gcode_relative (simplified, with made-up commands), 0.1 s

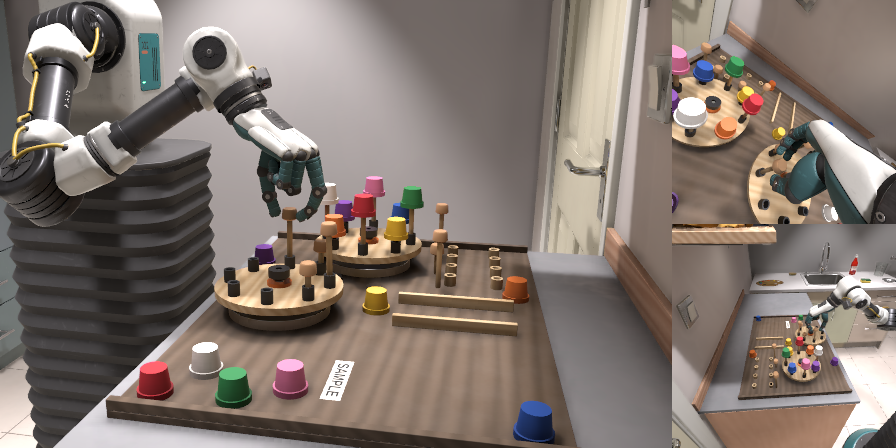R 475 -413 130, -1 -3 -100, 99 -17 0, 28, tips 15 24 124, 24 68 125, 7 67 125, -10 42 58, -22 41 53. Base. Camera 713 -1265 350, -19 95 -26, 98 20 0

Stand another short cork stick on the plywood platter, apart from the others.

G91 G1 X0.0 Y0.0 Z0.0 A0.0 B0.0 C0.0 S32.5
M100 (index) -0.3 -1.4 0.0
M100 (middle) -0.5 -1.1 -0.1
M100 (ring) 0.0 -0.8 1.9
M100 (little) -0.1 -0.2 1.4
